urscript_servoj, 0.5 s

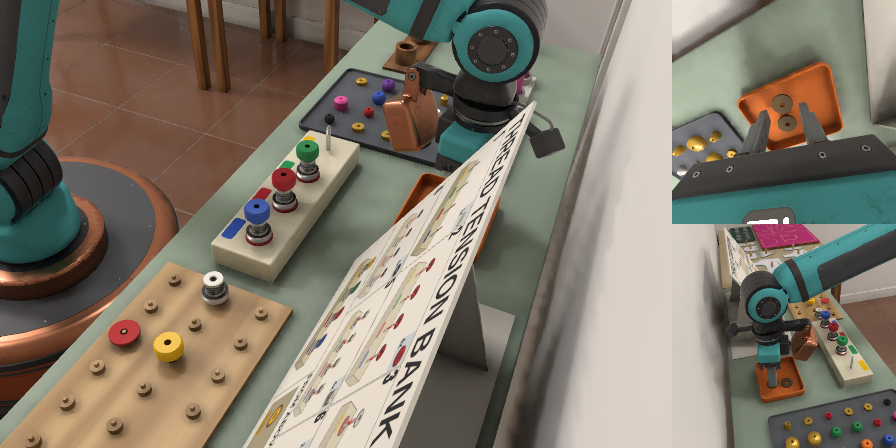R joints -23 21 86 0 73 -166, 793 313 39, 0 0 -100, 16 -99 0, 41. Camera 1079 -226 536, -50 54 -68, 72 70 2
servoj([-0.4042, 0.3645, 1.4933, 0.0001, 1.2819, -2.9031])
rq_move(160)

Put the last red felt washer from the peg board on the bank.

servoj([-0.3593, 0.2008, 1.6323, -0.0004, 1.3080, -2.8261])
